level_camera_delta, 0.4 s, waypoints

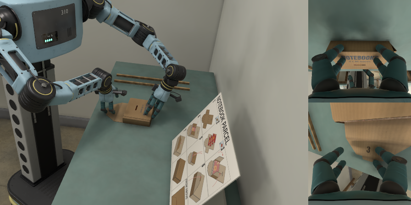R -132 764 1160, 14 86 49, -8 50 -86, 71, tips 18 -44 131, 19 43 131, -19 42 131, -19 -44 131. L 58 756 1128, -39 92 5, -14 0 -99, 72, tips 19 44 131, 19 -44 131, -19 -44 131, -19 44 131. Base. Camera 801, 5 54 84, 100 -9 0

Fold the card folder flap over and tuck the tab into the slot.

R505489499500500499501t500500500i500501500m500502501r500500500 L500502500500500500501t500500500i500499500m500501501r500499500 B500500500
